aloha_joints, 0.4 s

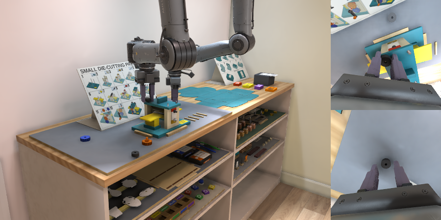R joints -8 9 -3 88 -39 -77 -2, 353 -234 894, 0 0 -100, -70 71 0, 39. L joints -17 3 -20 108 -56 -93 -136, 258 80 977, 0 -1 -100, -52 -85 0, 26. Torso joints 774. Base. Camera -578 988 1307, 60 -74 -30, -78 -63 0
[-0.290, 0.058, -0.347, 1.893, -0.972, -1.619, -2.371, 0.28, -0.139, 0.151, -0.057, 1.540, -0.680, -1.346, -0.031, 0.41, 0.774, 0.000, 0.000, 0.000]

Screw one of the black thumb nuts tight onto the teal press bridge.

[-0.278, 0.017, -0.297, 1.869, -1.154, -1.638, -2.654, 0.00, -0.139, 0.150, -0.057, 1.540, -0.680, -1.346, -0.031, 0.41, 0.774, 0.000, 0.000, 0.000]
